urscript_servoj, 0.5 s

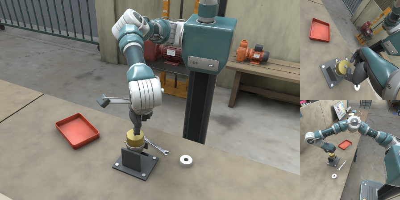R joints 112 7 -129 52 -48 115 5, 571 -92 162, 0 -1 -100, -88 -48 0, 10, tips 18 29 106, 18 64 107, 6 44 74, -10 40 66, -21 39 59. Torso joints 576. Camera 1126 169 686, -77 -30 -56, -37 93 1
servoj([1.9547, 0.1155, -2.2435, 0.9129, -0.8297, 2.0100, 0.0937])
rq_move(230)
set_thumb([0.018, 0.029, 0.106])
set_index([0.018, 0.064, 0.107])
set_middle([0.006, 0.044, 0.074])
set_ring([-0.010, 0.040, 0.066])
set_little([-0.021, 0.039, 0.059])
set_torso([0.576])

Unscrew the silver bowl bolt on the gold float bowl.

servoj([1.9239, 0.2925, -2.2040, 0.8943, -0.4508, 1.7887, 0.9679])
rq_move(229)
set_thumb([0.018, 0.030, 0.106])
set_index([0.018, 0.064, 0.108])
set_middle([0.006, 0.043, 0.074])
set_ring([-0.011, 0.040, 0.066])
set_little([-0.022, 0.039, 0.060])
